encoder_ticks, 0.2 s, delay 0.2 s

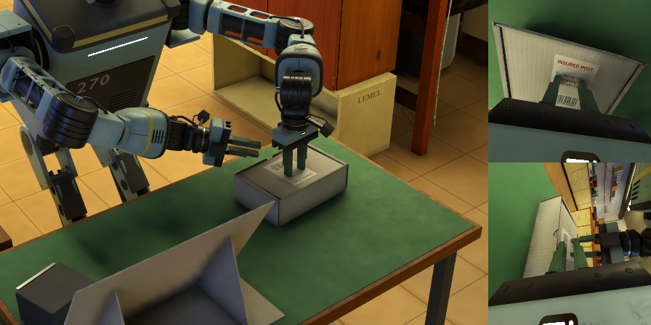R joints 116 6 -119 106 -17 -46 26, 487 172 107, 56 79 -24, 16 19 97, 14. L joints 109 34 -82 81 -98 92 -130, 589 213 87, 1 1 -100, 6 -100 0, 34. Torso joints 396. Base. Camera 1788 -915 1145, -66 53 -54, 63 78 0
3371,2120,694,3250,1856,1523,2343,14,3292,2437,1110,2974,934,3090,571,34,396,0,0,2048

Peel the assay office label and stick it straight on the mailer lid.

3381,2156,691,3315,1857,1496,2330,14,3289,2433,1105,2969,930,3089,569,34,396,0,0,2048
